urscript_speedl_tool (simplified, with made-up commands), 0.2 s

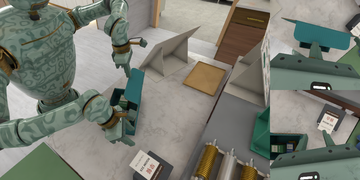R -14 522 282, 50 87 2, 5 0 -100, 50. L -28 437 531, 17 98 -3, -16 0 -99, 0. Base. Camera 702, 0 71 70, 100 0 0

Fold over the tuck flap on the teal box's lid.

right: speedl(in_tool([0.000, 0.000, 0.000, 0.00, 0.00, 0.00]), a=5)
right: rq_move(138)
left: speedl(in_tool([-0.054, 0.002, 0.082, 0.00, 0.00, 0.00]), a=5)
left: rq_move(255)
set_base([0.000, 0.000, 0.00])
